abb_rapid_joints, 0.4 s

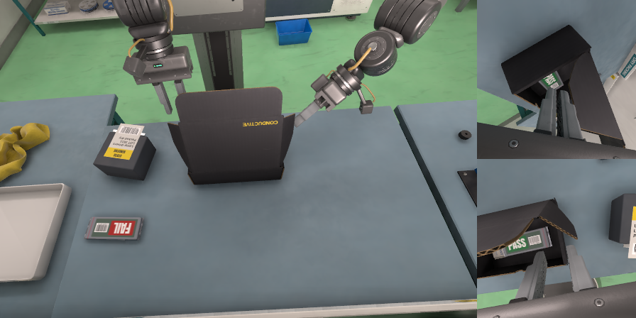R joints 133 9 -118 110 -56 18 9, 514 -66 213, 27 4 -96, 3 -100 -4, 28. L joints 103 61 -106 116 -37 15 27, 521 221 138, 23 -69 -68, 73 -34 59, 4. Torso joints 685. Base. Camera 879 79 614, -48 -2 -88, 5 100 -5
T_ROB_R: MoveAbsJ [133.4,8.8,-118.2,109.8,-56.3,17.7,9.1], vmax, fine, tool0;
T_ROB_R: g_MoveTo 27.6;
T_ROB_L: MoveAbsJ [103.0,60.8,-105.7,115.8,-37.1,15.2,26.6], vmax, fine, tool0;
T_ROB_L: g_MoveTo 4.0;
Set_torso [684.6];
Set_base [0.0,0.0,0.0];

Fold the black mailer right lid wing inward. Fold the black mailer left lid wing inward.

T_ROB_R: MoveAbsJ [132.3,6.4,-121.2,108.6,-55.6,14.4,-4.0], vmax, fine, tool0;
T_ROB_L: MoveAbsJ [96.1,60.8,-100.5,105.6,-29.6,29.2,48.7], vmax, fine, tool0;
T_ROB_L: g_MoveTo 7.0;
Set_base [0.1,0.0,0.0];
